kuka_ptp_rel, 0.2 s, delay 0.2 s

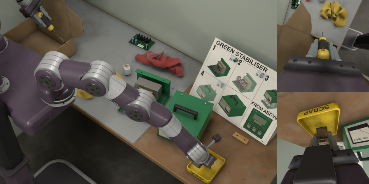R joints 68 85 23 30 48 38 76, 357 -663 879, 50 -2 -87, 4 100 0, 34. L joints 32 1 61 95 58 36 17, 378 253 1099, 29 -41 -87, -95 -22 -21, 33. Torso joints 901. Base. Camera -496 -1006 2313, 51 41 -76, 63 -78 0

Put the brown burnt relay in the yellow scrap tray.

R: PTP_REL {A1 0.10, A2 1.56, A3 -1.18, A4 -0.79, A5 -0.41, A6 0.35, A7 0.44}
R: GRIP(0.0)
L: PTP_REL {A1 -0.11, A2 -0.09, A3 0.02, A4 0.07, A5 0.06, A6 -0.07, A7 0.04}
L: GRIP(0.0)
